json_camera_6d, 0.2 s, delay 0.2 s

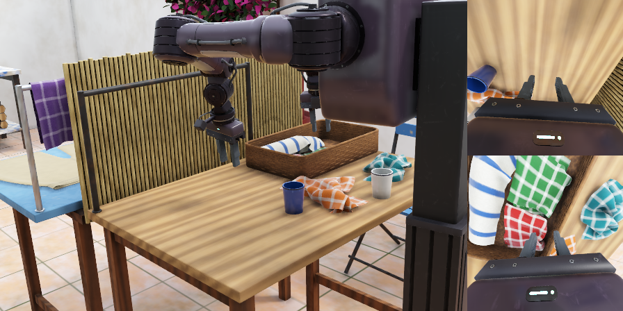R 288 -91 1746, 14 94 33, 93 0 -38, 35. L -11 12 1515, 13 89 44, -68 -25 69, 42. Camera 583, -5 -95 -29
{"right": {"position": [0.288, -0.091, 1.746], "rotation": [0.353, -0.354, 0.866, 0.926, -0.002, -0.378], "gripper": 0.035}, "left": {"position": [-0.011, 0.012, 1.515], "rotation": [-0.723, 0.394, -0.567, -0.677, -0.246, 0.693], "gripper": 0.042}}

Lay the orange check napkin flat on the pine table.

{"right": {"position": [0.295, -0.093, 1.721], "rotation": [0.587, -0.360, 0.725, 0.792, 0.069, -0.607], "gripper": 0.040}, "left": {"position": [0.033, 0.000, 1.533], "rotation": [-0.721, 0.401, -0.565, -0.678, -0.238, 0.696], "gripper": 0.042}}
